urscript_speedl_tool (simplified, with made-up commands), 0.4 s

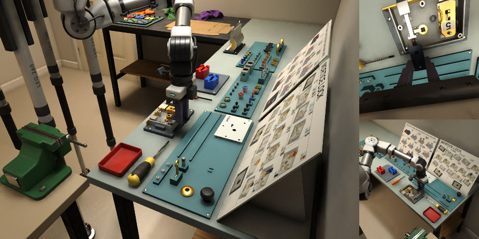R 0 476 721, 0 100 -1, 46 0 89, 27. Camera 529, -1 56 83, 100 2 0

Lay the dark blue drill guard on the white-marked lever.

speedl(in_tool([0.115, 0.149, 0.002, -0.01, 0.00, -0.04]), a=5)
rq_move(255)
